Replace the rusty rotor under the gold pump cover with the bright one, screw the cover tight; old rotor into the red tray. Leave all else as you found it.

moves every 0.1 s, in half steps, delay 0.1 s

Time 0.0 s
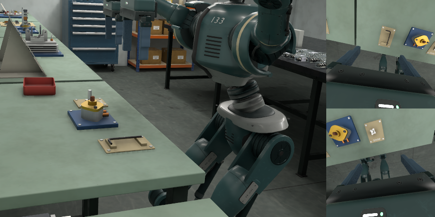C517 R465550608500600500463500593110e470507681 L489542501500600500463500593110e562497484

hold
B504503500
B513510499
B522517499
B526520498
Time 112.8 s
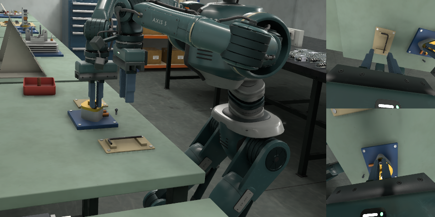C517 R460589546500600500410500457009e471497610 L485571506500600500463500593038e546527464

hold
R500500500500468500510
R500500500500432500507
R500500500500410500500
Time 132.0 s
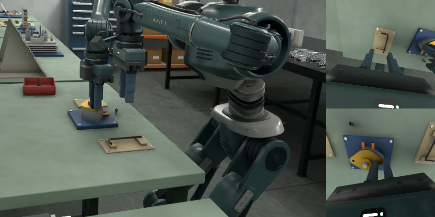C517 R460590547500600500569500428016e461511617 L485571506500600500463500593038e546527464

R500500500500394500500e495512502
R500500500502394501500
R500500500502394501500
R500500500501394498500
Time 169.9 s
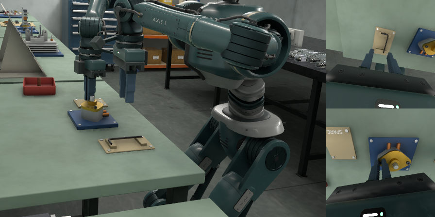C517 R453590564500600500542500409009e457511635 L485571506500600500463500593038e546527464

R500500500500602500500e510478491
R500500500500602500500
R500500500500602500500
R500498500500604500500
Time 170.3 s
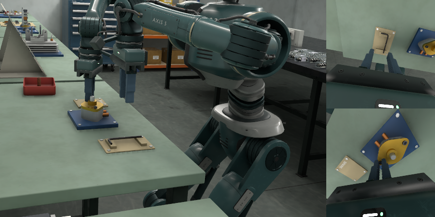C517 R453590564500600500476500403009e458508633 L485571506500600500463500593038e546527464

R500498500500602500500
R500500500500590500500
R500500500500574500500
R500500500500542500500
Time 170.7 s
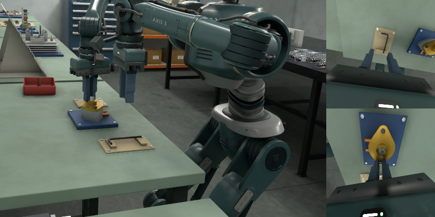C517 R453590564500600500417500444009e460504631 L485571506500600500463500593038e546527464

R500500500500514500500
hold
hold
R500500500500500500511 L497508501500500500484
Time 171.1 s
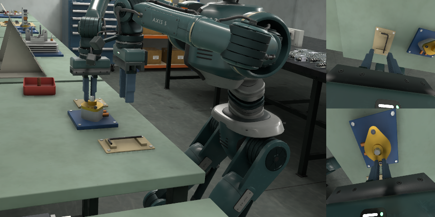C517 R453590564500600500408500460009e461503631 L485571506500600500463500593038e546527464

R500498500500496500500 L494518506
R500488500500476500500 L490534511
R499474502500450500500 L486550516
R501452504498426499500 L483560519
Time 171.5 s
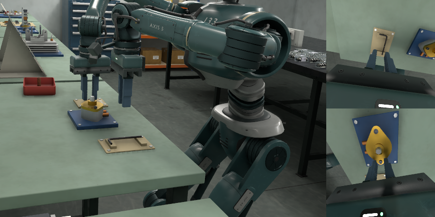C517 R453587564500600500417500444020e461503632 L483578508500600500463500593022e544530465

R505436510494410498500e500490542 L483562517
R510436527482404498500e498494578 L487554512
R515446543472402496503 L493542508
R515458548470404500500 L496528505
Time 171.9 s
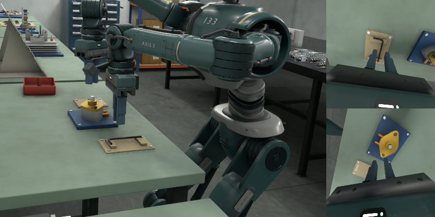C517 R455576568503600491464493407021e460502642 L481589511500600500463500593022e540533466

R513468541472406507500 L499518502
R510476527478418509500 L501508498500498500500
R507486517484438509500
R504494508492466506500 L500500500
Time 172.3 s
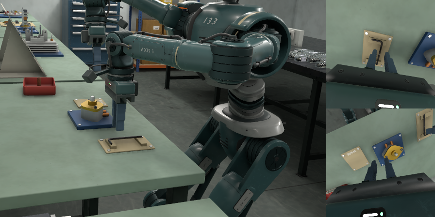C517 R457569576509597476526474407023e460508662 L480592512500600500462500593022e540535466

hold
hold
hold
L500508500
